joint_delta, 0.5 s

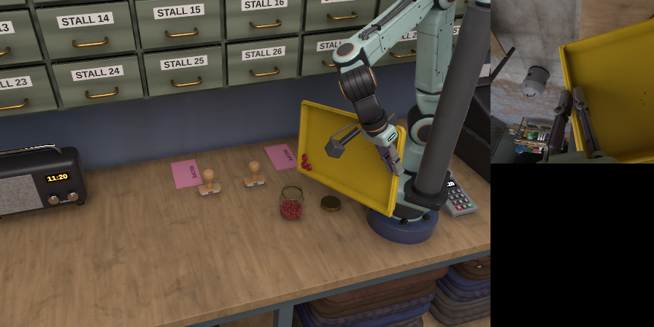R joints -15 6 47 118 -54 80 -128, 24 202 299, -39 -28 -88, 85 -48 -22, 4. Camera -48 895 782, 39 -70 -60, -87 -49 -1

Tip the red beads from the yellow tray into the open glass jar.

R391510495573733494296496
